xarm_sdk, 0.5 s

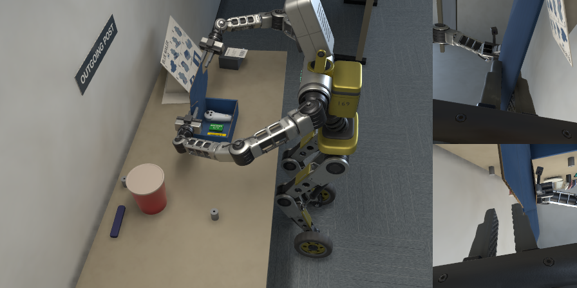R 575 -149 255, 23 86 -45, -97 20 -12, 18. L 561 103 194, 0 -100 0, 100 0 5, 9. Base. Camera 41 1435 1501, 21 -64 -73, -97 -22 -8
right.set_servo_cartesian([575.1, -148.6, 255.3, -165.2, 62.1, -88.6])
right.set_gripper_position(142)
left.set_servo_cartesian([561.4, 102.7, 193.7, 93.6, 87.0, 3.5])
left.set_gripper_position(71)
base.move(0.0, 0.0, 0.0)

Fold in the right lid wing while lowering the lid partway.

right.set_servo_cartesian([574.4, -165.7, 194.1, -66.7, 86.2, -7.9])
right.set_gripper_position(0)
left.set_servo_cartesian([561.7, 102.4, 193.6, 93.7, 87.0, 3.7])
left.set_gripper_position(1)
base.move(0.1, 0.0, 0.0)
